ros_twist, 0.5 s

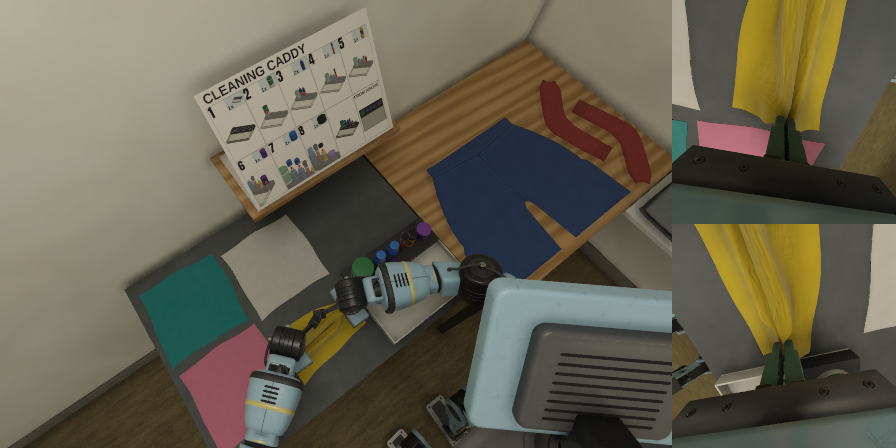R 529 65 64, 1 0 -100, 100 -3 1, 4. L 524 247 65, 0 0 -100, -100 3 0, 2. Base. Camera 369 233 1210, 32 -24 -92, -60 -80 0

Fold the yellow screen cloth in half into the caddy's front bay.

right_twist: {linear: {x: -0.003, y: -0.004, z: 0.105}, angular: {x: 0.00, y: -0.02, z: 0.04}}
right_gripper: {position: 0.001}
left_twist: {linear: {x: -0.002, y: -0.004, z: 0.104}, angular: {x: 0.01, y: 0.01, z: 0.04}}
left_gripper: {position: 0.000}
cmd_vel: {linear: {x: 0.000, y: 0.000}, angular: {z: 0.000}}
